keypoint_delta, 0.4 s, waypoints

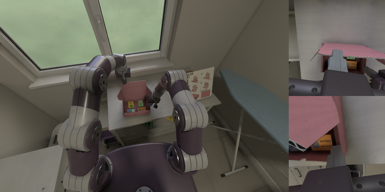R 46 746 491, -29 96 6, 95 28 17, 0. L -142 523 575, -2 94 35, 100 1 5, 0. Base. Camera 841, 0 78 62, 100 0 0

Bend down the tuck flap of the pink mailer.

R504516500499500499499500499 L504520489501500501501501501 B500500500
